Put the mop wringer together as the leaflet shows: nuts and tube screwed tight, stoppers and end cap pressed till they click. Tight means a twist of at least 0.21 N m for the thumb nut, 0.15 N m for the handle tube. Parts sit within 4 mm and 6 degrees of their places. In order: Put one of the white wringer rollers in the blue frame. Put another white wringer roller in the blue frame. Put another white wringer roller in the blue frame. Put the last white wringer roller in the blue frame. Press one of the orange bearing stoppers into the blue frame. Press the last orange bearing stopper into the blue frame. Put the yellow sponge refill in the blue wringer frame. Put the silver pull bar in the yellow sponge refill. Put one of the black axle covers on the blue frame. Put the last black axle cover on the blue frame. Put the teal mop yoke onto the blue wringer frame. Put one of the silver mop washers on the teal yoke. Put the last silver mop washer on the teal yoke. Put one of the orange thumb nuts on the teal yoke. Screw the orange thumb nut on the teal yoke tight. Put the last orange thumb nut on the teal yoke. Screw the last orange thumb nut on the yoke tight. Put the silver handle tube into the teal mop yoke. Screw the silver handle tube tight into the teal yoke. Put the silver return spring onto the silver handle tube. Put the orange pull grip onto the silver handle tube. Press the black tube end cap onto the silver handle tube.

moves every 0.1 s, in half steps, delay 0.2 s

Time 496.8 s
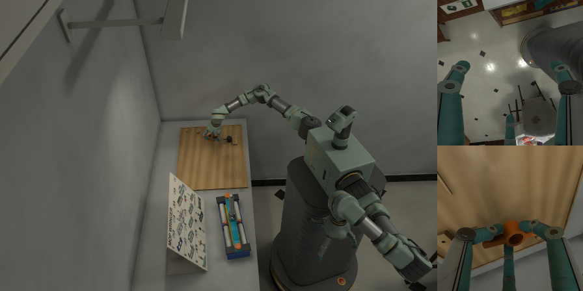C545 R468882652478595521430469565034t500478644i525512645m477510646e546798649 L590801420500600500470500595142t500582647i571459647m429459647e641772382

hold
hold
hold
hold
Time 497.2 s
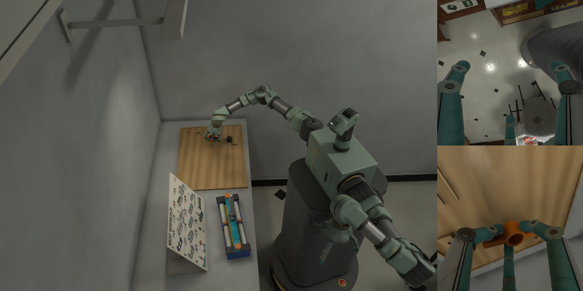C545 R469881650477595521430469565034t500478644i525512645m477510646e546798647 L590801417500600500470500595142t500582647i571459647m429459647e642772380

hold
hold
hold
hold
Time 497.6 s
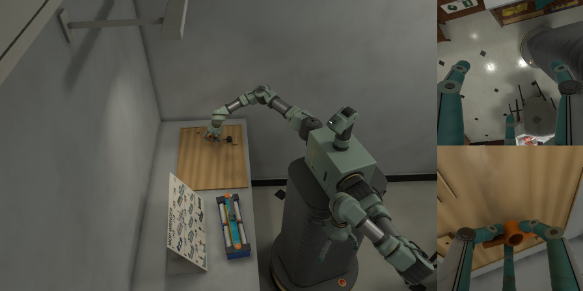C545 R469882650477595521430469565034t500478644i525512645m477510646e546798647 L590801418500600500470500595142t500582647i571459647m429459647e642772380

hold
R508482468500506500500
R513468433500514500500
R520450396500520500500
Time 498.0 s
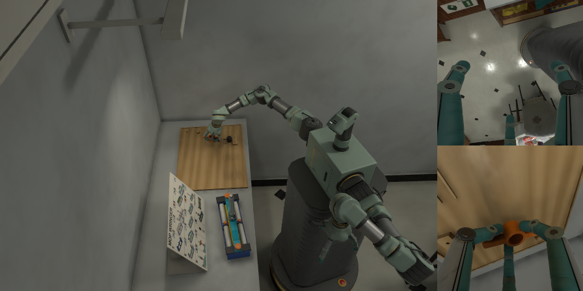C545 R469882650478595521430469565034t500478644i525512645m477510646e546798647 L590801418500600500470500595142t500582647i571459647m429459647e642772380

R522440375501524502500
R525434364503528501500
R524434359502530499500
R524434359502532499500
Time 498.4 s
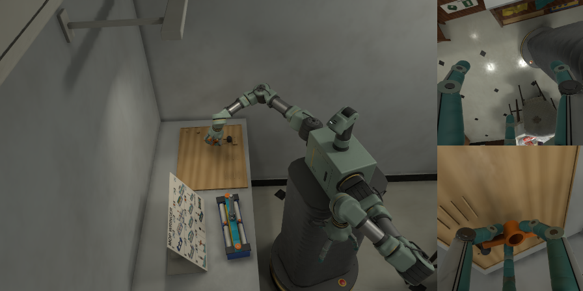C545 R472874633480595523438469572034t500478644i525512645m477510646e545796647 L590801418500600500470500595142t500582647i571459647m429459647e642772380

R526434358500534500500e437456441
R526434358500536500500e432452430
R526432358500538500500e430452419
R526432358502540499500e428456409
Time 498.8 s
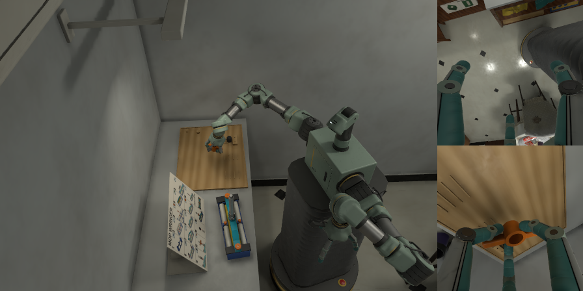C545 R475863609484595528453468582034t500478644i525512645m477510646e537790640 L590801418500600500470500595142t500582647i571459647m429459647e642772380

R526434358502540499500
R526434358502540499500
R526434358502540499500
R526434358500540500500
